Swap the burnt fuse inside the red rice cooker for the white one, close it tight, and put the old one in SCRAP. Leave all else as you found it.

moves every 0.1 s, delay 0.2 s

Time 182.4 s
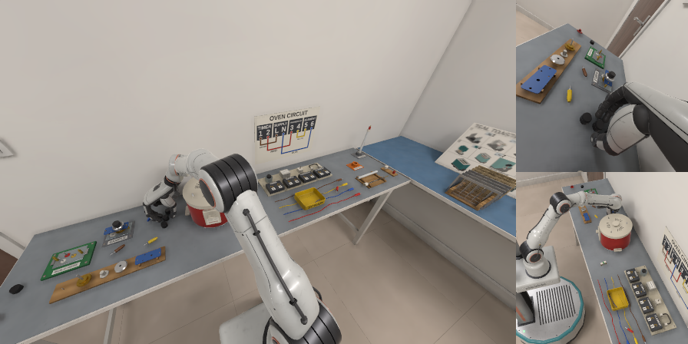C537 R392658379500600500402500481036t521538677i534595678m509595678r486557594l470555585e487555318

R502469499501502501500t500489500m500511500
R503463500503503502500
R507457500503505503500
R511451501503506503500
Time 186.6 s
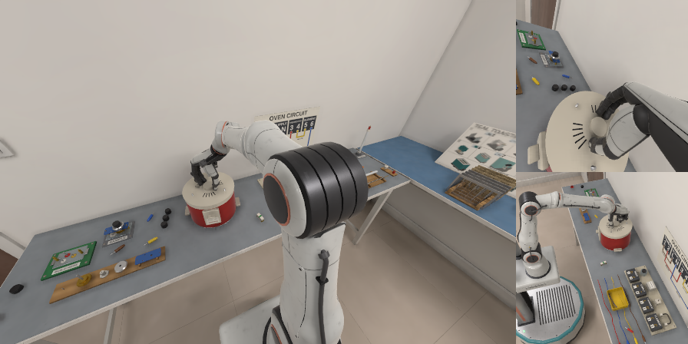C537 R445623394500600500415500553054t521529677i534604678m509604678r486557594l470555585e518534290

Rt500505500i500495500m500495500
Rt500499500i500495500m500495500
Ri500494500m500495500
Ri500494500m500501500
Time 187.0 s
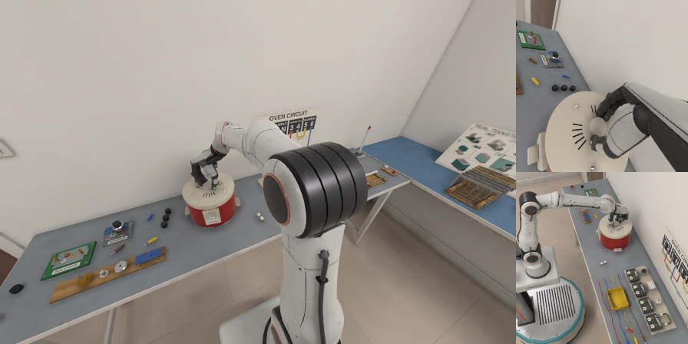C537 R445623394499600500415500553044t521533677i534598678m509597678r486557594l470555585e518534290

Ri500494500m500502500
Rt500502500i499499500m500499500
Rt500510499i499497499m500494499r500500498l500500499
Rt501517497i499494498m500491498r500500496l501500496
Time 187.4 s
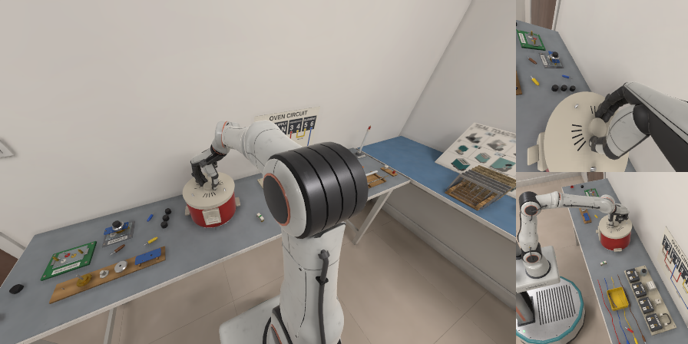C537 R445623394499600500415499553045t521530677i534594679m509597678r486557594l470555585e518534290

Rt502521495i499490497m500491497r500500496
Rr500500496l501501496
Rt501520496i498489497m499490497r500500496l501501496
Rr500500496
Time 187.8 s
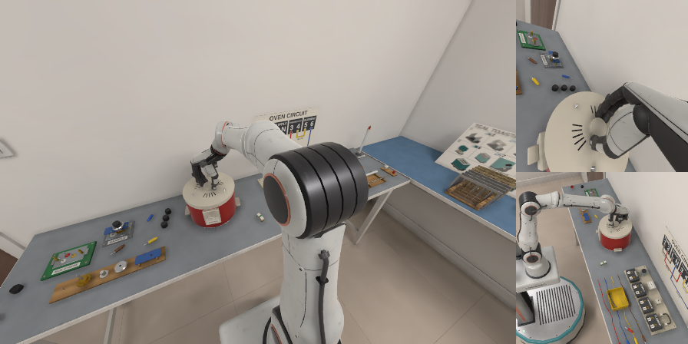C537 R445623394499600500415499553040t521533676i534594678m509594678r486557590l470555581e518534290

Rr500501496l500501497
R501501499t502520496m500491497r500501496l500501497
hold
Rr499501496l500501497
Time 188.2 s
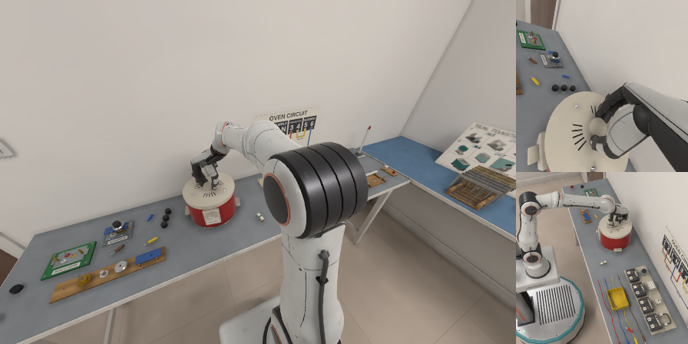C537 R445623394499600500415500553040t521533677i534593678m508594678r486557586l470557577e518534290

hold
hold
R501500499r500502498l500501499
R501498499
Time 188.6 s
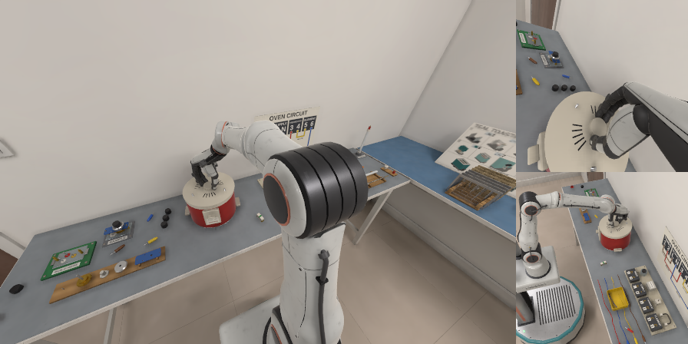C537 R445623394500600500415500553040t521533677i534593678m509594678r486559581l469558573e518534290

R501496499
R501493500
R501491500
R501489499
R501488499
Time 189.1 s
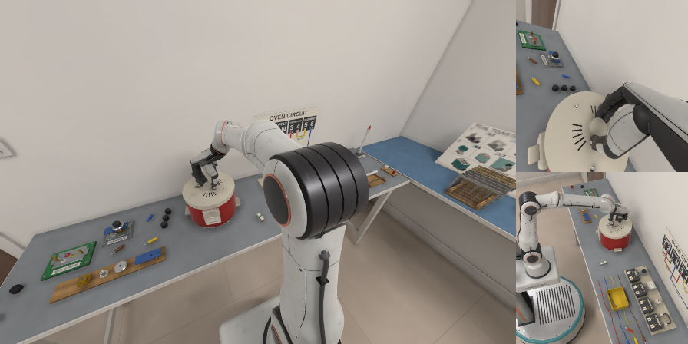C537 R445622394500600500415500552040t521533677i534593678m509594678r486560579l469559572e518533290

R501486500
R503484500500501500500
R507481500
R518482501500502500500
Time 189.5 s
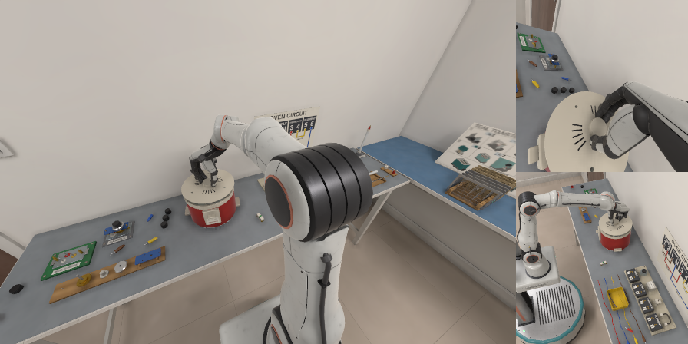C537 R445616394500600500415500553040t521533677i534593678m509594678r486560579l469559572e519533288

R529487502500503500500
R538493503500505500500
R543498504500506500500
R548501504499507499500
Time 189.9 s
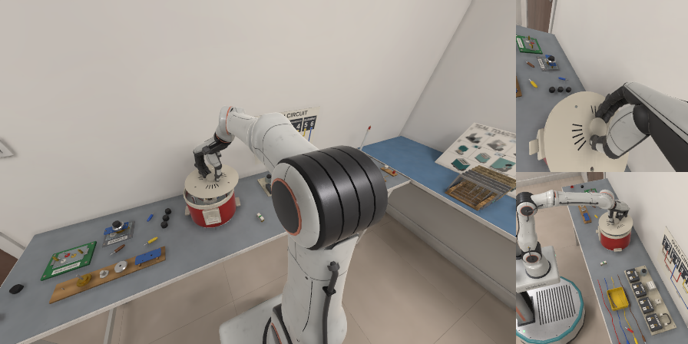C537 R452611395500600500417500555040t521533677i534593678m509594678r486560579l469559572e521532286

R552504504499508499500
R554507504500509499500
R554509504500510499500
R553510504500511499500
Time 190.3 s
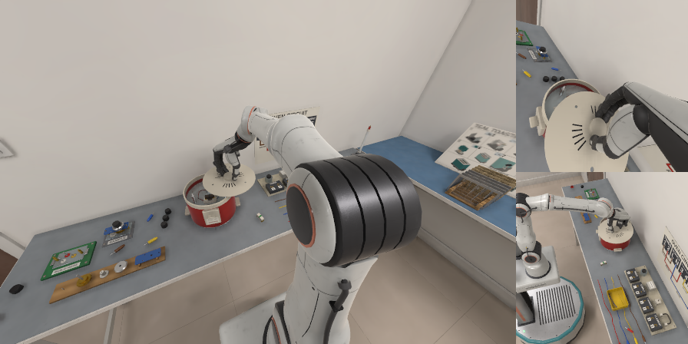C537 R472611397499600500423500563040t521533677i534593678m509594678r486560579l469559572e524532281

R552511505500511499500
R552512505500511499500
R553513505499511499500
R552514504500511499500
